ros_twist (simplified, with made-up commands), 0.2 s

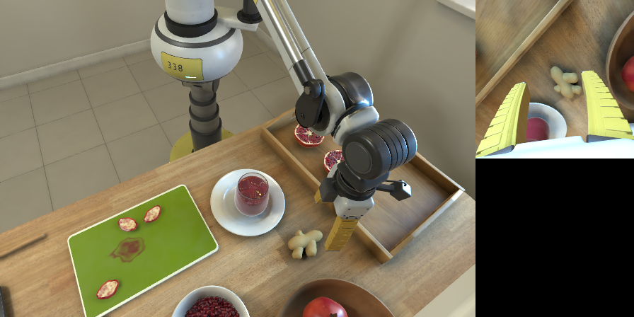R 599 515 85, 0 0 -100, 96 29 0, 86. Camera 884 376 648, -57 -13 -81, -26 97 3

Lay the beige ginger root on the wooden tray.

twist: {linear: {x: 0.042, y: -0.037, z: -0.056}, angular: {x: 0.00, y: 0.00, z: 0.64}}
gripper: {position: 0.086}
